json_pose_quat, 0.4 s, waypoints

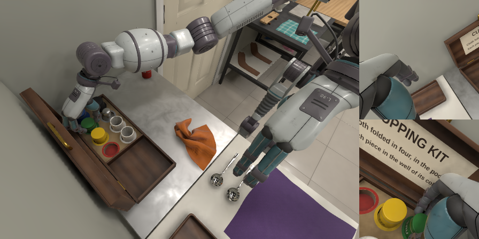R 862 -530 65, -1 0 -100, 100 0 -1, 39, tips 22 28 153, 31 86 154, 5 89 154. L 682 -28 342, 0 0 -100, -100 0 0, 119, tips 22 14 152, 30 -130 154, 6 -130 154. Base. Camera 931 -65 674, -45 -32 -83, -68 73 8
{"right": {"position": [0.862, -0.530, 0.065], "rotation": [0.004, -0.707, -0.707, 0.001], "gripper": 0.039, "thumb": [0.022, 0.028, 0.153], "index": [0.031, 0.086, 0.154], "middle": [0.005, 0.089, 0.154]}, "left": {"position": [0.682, -0.028, 0.342], "rotation": [0.000, 0.707, -0.707, 0.000], "gripper": 0.119, "thumb": [0.022, 0.014, 0.152], "index": [0.030, -0.130, 0.154], "middle": [0.006, -0.130, 0.154]}, "base": [0.000, 0.000, 0.000]}

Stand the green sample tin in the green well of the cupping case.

{"right": {"position": [0.860, -0.531, 0.066], "gripper": 0.041, "thumb": [0.022, 0.027, 0.153], "index": [0.031, 0.087, 0.154], "middle": [0.005, 0.090, 0.155]}}
